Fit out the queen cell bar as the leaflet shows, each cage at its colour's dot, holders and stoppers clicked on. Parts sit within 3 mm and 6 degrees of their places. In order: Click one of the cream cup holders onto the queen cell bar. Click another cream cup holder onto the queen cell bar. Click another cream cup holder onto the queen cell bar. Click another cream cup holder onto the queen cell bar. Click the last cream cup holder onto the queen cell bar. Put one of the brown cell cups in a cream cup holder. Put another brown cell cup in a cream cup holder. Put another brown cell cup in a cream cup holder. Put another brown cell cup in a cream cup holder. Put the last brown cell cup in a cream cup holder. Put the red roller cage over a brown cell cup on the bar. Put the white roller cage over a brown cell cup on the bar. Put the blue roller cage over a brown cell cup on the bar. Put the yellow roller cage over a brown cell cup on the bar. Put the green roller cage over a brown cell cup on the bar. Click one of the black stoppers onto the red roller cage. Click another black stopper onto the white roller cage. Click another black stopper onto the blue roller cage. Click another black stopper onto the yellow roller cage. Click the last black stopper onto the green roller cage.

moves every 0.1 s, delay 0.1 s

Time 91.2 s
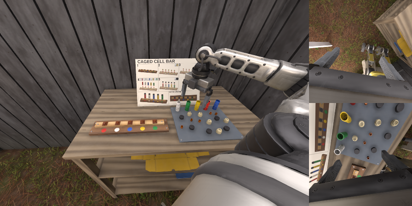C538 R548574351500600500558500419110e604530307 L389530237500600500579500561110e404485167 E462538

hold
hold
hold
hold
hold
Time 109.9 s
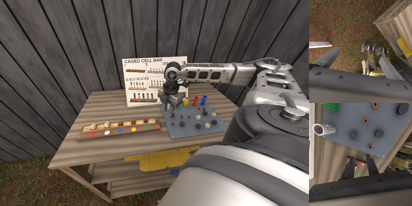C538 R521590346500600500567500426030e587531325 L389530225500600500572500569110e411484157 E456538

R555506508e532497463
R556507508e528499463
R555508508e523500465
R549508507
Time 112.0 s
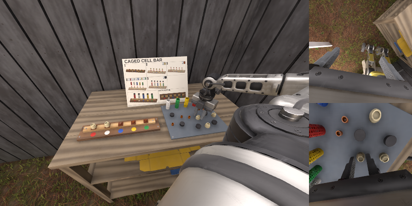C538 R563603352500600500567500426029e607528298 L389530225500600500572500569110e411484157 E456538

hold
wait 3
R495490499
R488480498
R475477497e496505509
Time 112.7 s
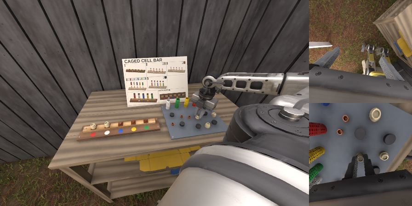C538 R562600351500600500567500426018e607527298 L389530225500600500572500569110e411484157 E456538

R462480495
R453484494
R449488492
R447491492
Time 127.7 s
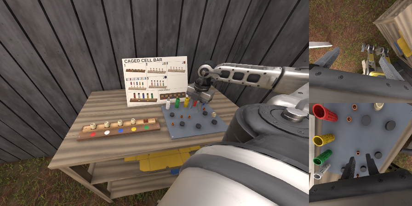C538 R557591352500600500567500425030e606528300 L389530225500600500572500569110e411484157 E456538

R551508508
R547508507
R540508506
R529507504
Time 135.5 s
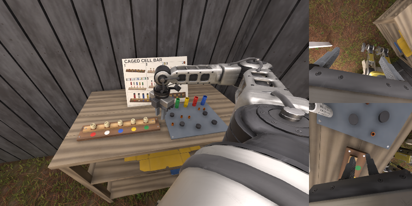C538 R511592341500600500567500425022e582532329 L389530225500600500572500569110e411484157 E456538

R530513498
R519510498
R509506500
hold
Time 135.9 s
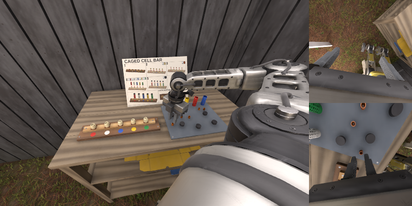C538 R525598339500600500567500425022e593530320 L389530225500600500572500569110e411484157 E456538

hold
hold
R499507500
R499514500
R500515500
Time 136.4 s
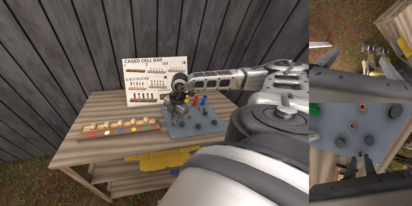C538 R525599340500600500567500425022e593530320 L389530225500600500572500569110e411484157 E456538

R500511500
R500506500
R500503500
hold
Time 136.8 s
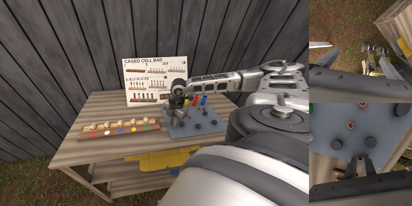C538 R525604340500600500567500425022e592531320 L389530225500600500572500569110e411484157 E456538

hold
R500500500500500500488
hold
hold
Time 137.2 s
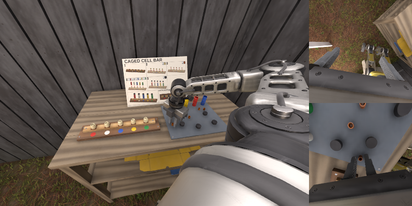C538 R525604340500600500567500425016e592531320 L389530225500600500572500569110e411484157 E456538

R500500500500500500497
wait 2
R493491498
R484482495
R471481491
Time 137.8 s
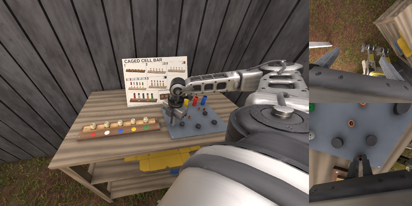C538 R523602339500600500567500425011e592531321 L389530225500600500572500569110e411484157 E456538

R459484488
R450486488e459505531
R447488488e451501531
R446489490e446500527
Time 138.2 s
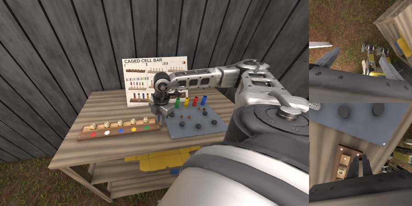C538 R505595334500600500567500425011e579533331 L389530225500600500572500569110e411484157 E456538

R445490491
R444492493
R443493495
R443493496
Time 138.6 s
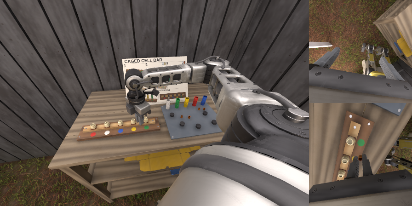C538 R481591331501600500567499425011e555533341 L389530225500600500572500569110e411484157 E456538

R443494497
R444495499
R444496501
R443498502
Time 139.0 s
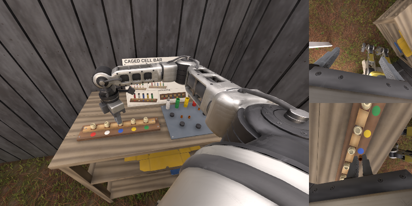C538 R456588330501600500566499425011e530533342 L389530225500600500572500569110e411484157 E456538

R444499503
R449500504
R455502505
R467504504
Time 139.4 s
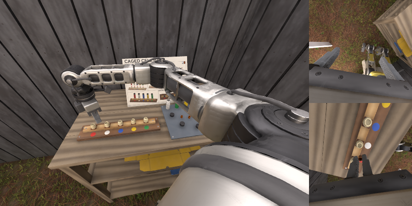C538 R434588331501600500566499425011e507533336 L389530225500600500572500569110e411484157 E456538

R479504502
R490503502
hold
hold
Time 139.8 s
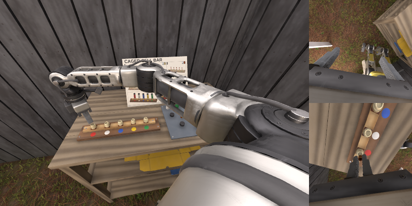C538 R425589332501600500567499425011e497534330 L389530225500600500572500569110e411484157 E456538

hold
hold
R500506501
R500511501
R500511500
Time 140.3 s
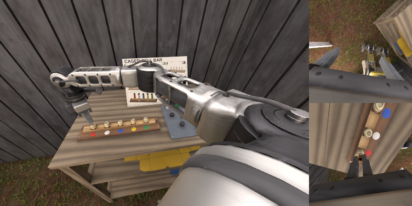C538 R425590332500600500567500425011e497534330 L389530225500600500572500569110e411484157 E456538

R500509500
R499507500
R500505500
R500503500
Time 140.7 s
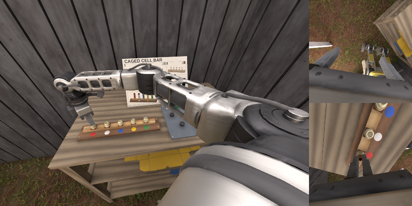C538 R425594332500600500567500425011e497536330 L389530225500600500572500569110e411484157 E456538

hold
R500501500
hold
R500501500500500500511
hold
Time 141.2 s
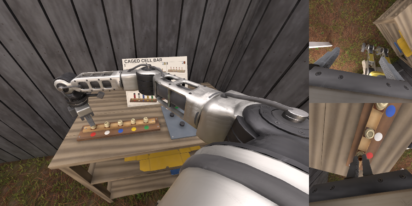C538 R425595332500600500567500425011e497536330 L389530225500600500572500569110e411484157 E456538

hold
hold
R501498500
R505491501
R512484503
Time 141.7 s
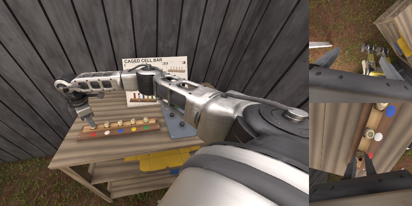C538 R425595332500600500567500425022e497536330 L389530225500600500572500569110e411484157 E456538

R526485505
R539490507
R548496509
R552498510
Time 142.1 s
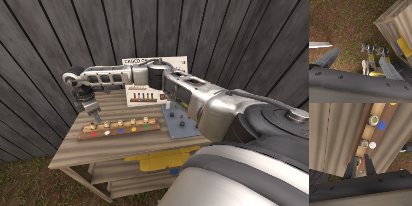C538 R436589334500600500567500425022e508534336 L389530225500600500572500569110e411484157 E456538

R553500510
R552501510
R552502510
R552502510e552495502
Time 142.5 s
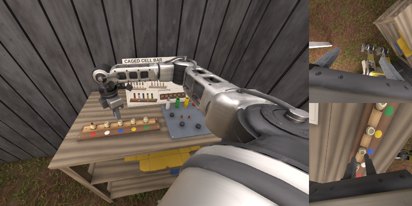C538 R458589338500600501567501425022e530534342 L389530225500600500572500569110e411484157 E456538

R552503510
R552503510
R552504509
R552504509
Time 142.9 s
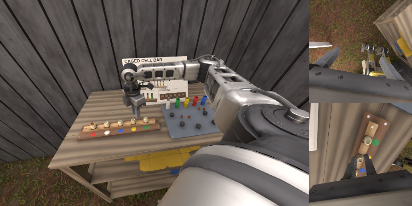C538 R478590342500600500567500425022e553533341 L389530225500600500572500569110e411484157 E456538

R552505510
R552505510
R551506510
R551506510
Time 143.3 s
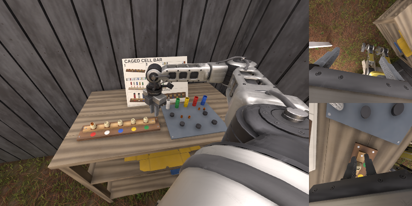C538 R504592347500600500567500425022e575532334 L389530225500600500572500569110e411484157 E456538

R552506510
R551507509
R546508508
R540508508
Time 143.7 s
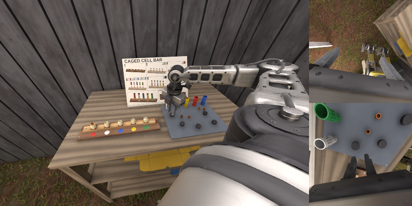C538 R526595351500600500567500425022e591530321 L389530225500600500572500569110e411484157 E456538

R530506506
R519505504
R509503502
hold
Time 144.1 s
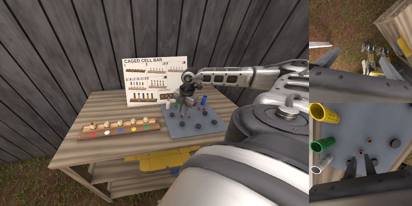C538 R539597353500600500567500425022e598529314 L389530225500600500572500569110e411484157 E456538

hold
hold
R500508500
R500514500
R500514500
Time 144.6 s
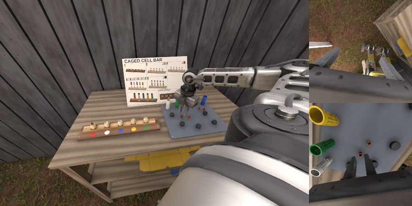C538 R540599353500600500567500425022e598529313 L389530225500600500572500569110e411484157 E456538

R500511500
R500507500
R499504500
hold
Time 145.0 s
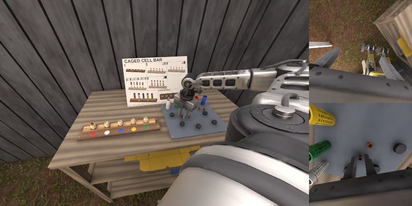C538 R540604353500600500567500425022e597529314 L389530225500600500572500569110e411484157 E456538

R500500500
R500499500500500500487
hold
R500500500
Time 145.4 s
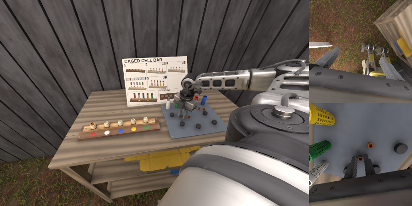C538 R540604353500600500567500425011e597529315 L389530225500600500572500569110e411484157 E456538

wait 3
R495492497
R488484494
R475482490
R465484486
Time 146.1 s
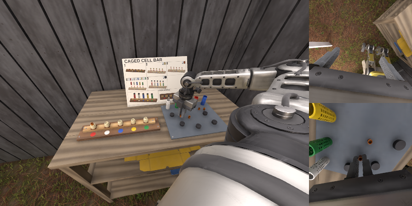C538 R538601352500600500567500425011e597529315 L389530225500600500572500569110e411484157 E456538

R458487484
R454488484
R452490485
R451491485e464503528
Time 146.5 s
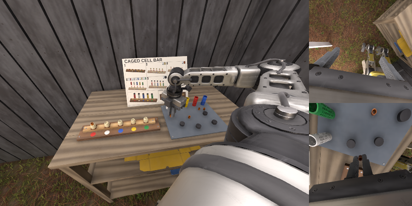C538 R521595346501600500567500425011e588531324 L389530225500600500572500569110e411484157 E456538

R451492487e459501527
R451493489e456499525
R451494490e454501521
R450493491
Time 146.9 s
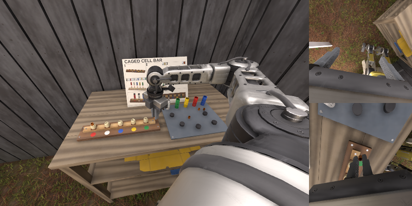C538 R499591340501600500567500425011e571532336 L389530225500600500572500569110e411484157 E456538

R450495492
R449496493
R449496494500500501500
R450496495
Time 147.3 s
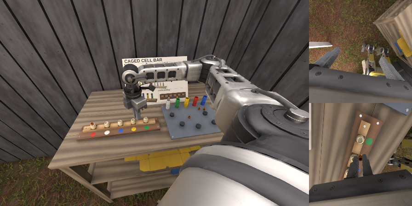C538 R477589337501600500567500425011e549533342 L389530225500600500572500569110e411484157 E456538

R450497496
R450499497
R454501498
R460502499
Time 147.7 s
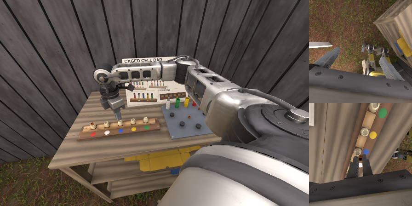C538 R456588335501600500566499425011e527533342 L389530225500600500572500569110e411484157 E456538

R470503500
R481504500
R491503500
hold
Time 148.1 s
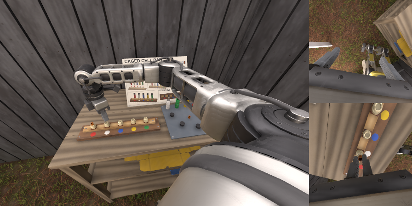C538 R443589335500600500567500425011e514534338 L389530225500600500572500569110e411484157 E456538

hold
hold
hold
R500505500
R500510501
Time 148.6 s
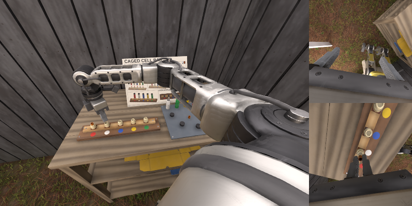C538 R441589335500600500567500425011e513534338 L389530225500600500572500569110e411484157 E456538

R500511501
R500509500
R500507500
R500506500
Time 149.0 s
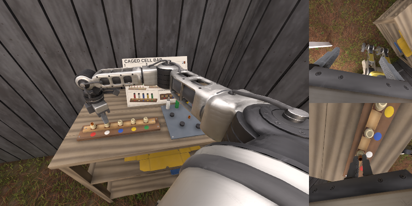C538 R441593335500600500567500425011e513536338 L389530225500600500572500569110e411484157 E456538

hold
hold
hold
R500500500500500500511
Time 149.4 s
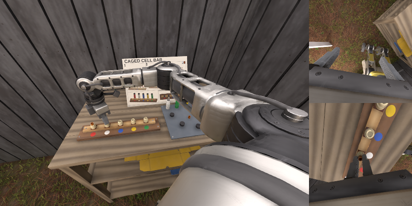C538 R441595335500600500567500425011e513537338 L389530225500600500572500569110e411484157 E456538

hold
hold
hold
R502494500
R506484501
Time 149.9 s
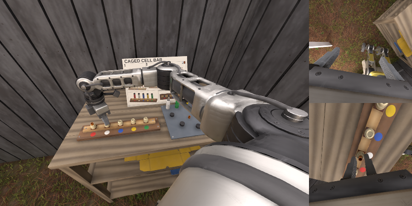C538 R441595335500600500567500425022e513537338 L389530225500600500572500569110e411484157 E456538

R517479503
R534482506
R547488508
R553494509e551495508
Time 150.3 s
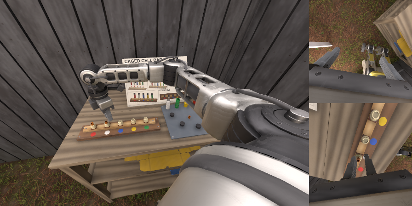C538 R449588336500600500567500425022e521533341 L389530225500600500572500569110e411484157 E456538

R555498509e555495505
R556501509
R556503509
R556502510
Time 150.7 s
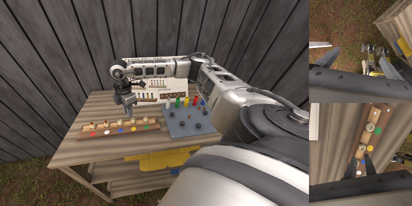C538 R473585340500600500567500425022e545531342 L389529225500600500572500569110e411484157 E456538

R556505509
R555505509
R555506510e550497477
R556507510
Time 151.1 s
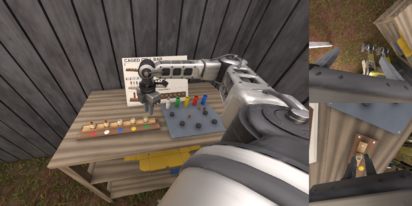C538 R497587344500600500567500425022e569531336 L389529225500600500572500569110e411484157 E456538

R556508509
R555509509
R554509509
R555510509
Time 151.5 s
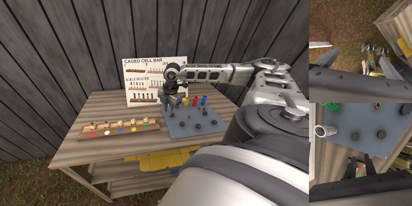C538 R521591348500600500567500425022e589531323 L389530225500600500572500569110e411484157 E456538

R552510509
R547510508e521499473
R537509506
R526507505
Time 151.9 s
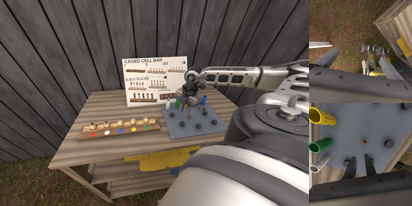C538 R543596351500600500567500425022e601529309 L389530225500600500572500569110e411484157 E456538

R515505503
R506503501
hold
hold
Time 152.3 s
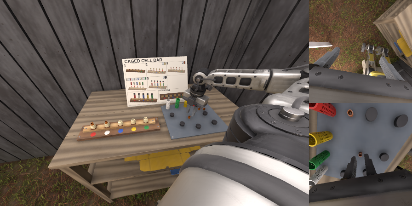C538 R551598352500600500567500425022e604528305 L389530225500600500572500569110e411484157 E456538

hold
R499506500
R499513500
R499514500
R500512500
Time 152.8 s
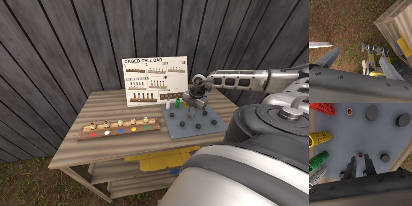C538 R551601352500600500567500425022e603528306 L389530225500600500572500569110e411484157 E456538

R500507500
R500503500
R500501500
hold
